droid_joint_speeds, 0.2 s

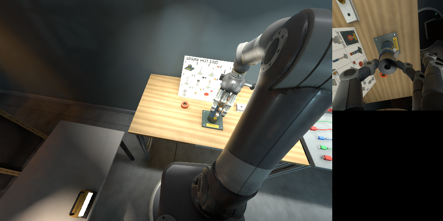R joints 9 14 -7 111 -15 64 171, 521 -125 1028, 0 0 -100, -90 43 0, 42, tips 0 -34 176, 30 95 176, 0 31 178, -30 96 176. Torso joints 747. Base. Head 4 55. Camera 12 162 1606, 58 4 -82, 7 -100 0

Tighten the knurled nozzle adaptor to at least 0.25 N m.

[-0.95, 0.07, -1.09, 0.00, 0.34, 0.01, 0.07, 0.82, 0.000, 0.000, 0.000, 0.000, 0.000, 0.000, 0.000, 0.000, 0.000, 0.000, 0.000, 0.000, -0.002, 0.000, 0.000, 0.00, 0.00, 0.00]
